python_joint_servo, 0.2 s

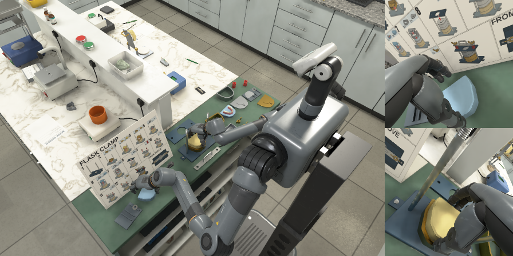R joints 25 15 -65 92 -7 -75 73, 498 53 960, 0 0 -100, 100 3 0, 69, tips 17 3 123, 27 89 125, 6 89 125, -16 89 121. L joints -16 48 -17 108 5 -56 64, 462 414 952, 1 0 -100, -88 -48 -1, 81, tips 16 3 124, 28 -95 125, 6 -95 125, -17 -95 121. Torso joints 868. Base. Camera -144 700 2180, 46 -44 -78, -69 -72 0
right.servo_j([0.435, 0.265, -1.132, 1.603, -0.118, -1.300, 1.274])
right.gripper.move(0.069)
right.move_thumb(0.017, 0.003, 0.123)
right.move_index(0.027, 0.089, 0.125)
right.move_middle(0.006, 0.089, 0.125)
right.move_ring(-0.016, 0.089, 0.121)
left.servo_j([-0.271, 0.837, -0.298, 1.891, 0.091, -0.970, 1.122])
left.gripper.move(0.081)
left.move_thumb(0.016, 0.003, 0.124)
left.move_index(0.028, -0.095, 0.125)
left.move_middle(0.006, -0.095, 0.125)
left.move_ring(-0.017, -0.095, 0.121)
torso.move(0.868)
base.move(0.000, 0.000, 0.000)

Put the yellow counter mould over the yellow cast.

right.servo_j([0.432, 0.266, -1.134, 1.602, -0.119, -1.298, 1.275])
right.gripper.move(0.073)
right.move_thumb(0.018, 0.002, 0.123)
right.move_index(0.027, 0.091, 0.125)
right.move_middle(0.006, 0.091, 0.125)
right.move_ring(-0.016, 0.092, 0.121)
left.servo_j([-0.272, 0.838, -0.297, 1.893, 0.091, -0.971, 1.123])
left.move_thumb(0.017, 0.002, 0.124)
left.move_middle(0.006, -0.096, 0.125)
